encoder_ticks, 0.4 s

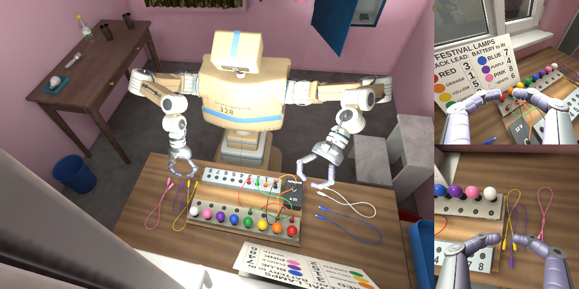R joints 138 20 -109 95 -70 15 -105, 510 -152 152, 43 11 -90, 6 -99 -9, 17, tips 0 -17 130, 0 17 131. L joints 153 59 -114 100 -52 17 -155, 537 303 299, 73 -42 -54, -50 -87 1, 17, tips 0 17 130, 0 -16 131. Torso joints 304. Base. Camera 963 190 1048, -56 -22 -80, -23 97 -10
3614,2277,812,3129,1256,2219,850,17,0,-17,130,0,17,131,3787,2716,751,3183,1454,2241,289,17,0,17,130,0,-16,131,304,0,0,2048

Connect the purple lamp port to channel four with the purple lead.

3551,2212,654,2967,1240,2425,818,17,0,-17,130,0,16,130,3788,2717,751,3183,1453,2241,289,17,0,18,130,0,-16,130,304,0,0,2048
